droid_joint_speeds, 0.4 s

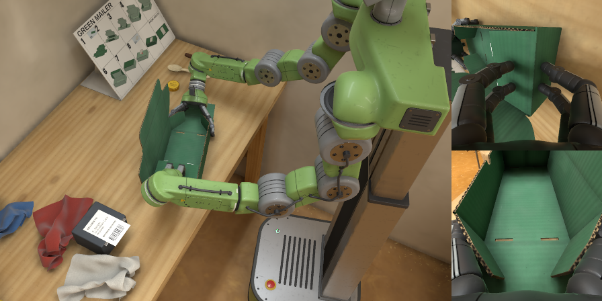R joints 20 19 25 29 103 -127 20, 527 -137 846, -4 89 -45, 100 4 0, 126, tips 18 -81 142, 18 86 138, -18 80 142, -18 -80 142. L joints 11 -8 51 58 87 -130 -42, 510 119 897, 3 -63 -78, -3 78 -63, 36, tips 18 27 146, 18 -25 146, -18 -25 146, -18 26 146. Torso joints 745. Base. Camera 232 901 2113, 10 -61 -79, -98 -19 2

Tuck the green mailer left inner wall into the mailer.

[0.00, 0.00, 0.00, 0.00, 0.00, 0.00, 0.00, 0.00, -0.001, 0.004, 0.001, 0.000, -0.008, 0.004, 0.000, -0.006, 0.004, 0.000, 0.011, 0.004, -0.11, -0.02, 0.04, 0.05, -0.20, -0.02, 0.10, 0.87, 0.000, -0.016, -0.004, 0.000, 0.019, -0.005, 0.000, 0.016, -0.006, 0.000, -0.015, -0.004, 0.000, 0.000, 0.000, 0.000]
